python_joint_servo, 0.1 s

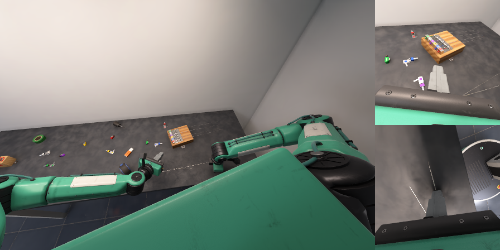R joints 39 61 -91 125 42 -74 9, 304 -284 20, -3 -7 -100, -91 42 0, 0. L joints 63 32 -119 118 154 53 99, 460 -8 114, 65 -60 -47, -68 -73 0, 0. Torso joints 816. Base. Head -22 51. Camera 125 -30 760, 57 -23 -78, -38 -93 0
right.servo_j([0.677, 1.073, -1.590, 2.190, 0.724, -1.292, 0.151])
right.gripper.move(0.000)
left.servo_j([1.100, 0.567, -2.080, 2.063, 2.689, 0.917, 1.721])
left.gripper.move(0.000)
torso.move(0.816)
base.move(0.000, 0.000, 0.000)
head.move(-0.386, 0.898)

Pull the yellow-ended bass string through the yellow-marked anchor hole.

right.servo_j([0.703, 1.082, -1.570, 2.230, 0.760, -1.332, 0.153])
